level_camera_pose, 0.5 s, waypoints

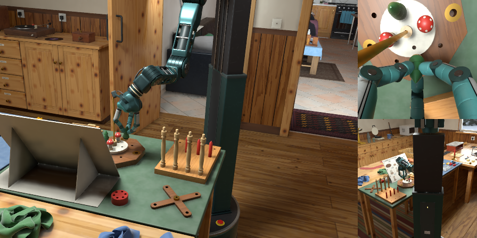R -179 598 1308, -12 99 5, 92 9 38, 10, tips 0 -14 151, 10 6 151, -12 7 151. Base. Camera 1502, 2 38 92, 100 -5 0
R455650577488599505592509538010t500500500i500500500m500500500 B500500500

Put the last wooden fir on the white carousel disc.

R455653576486599504592511538000t500512494i486492492m516489489
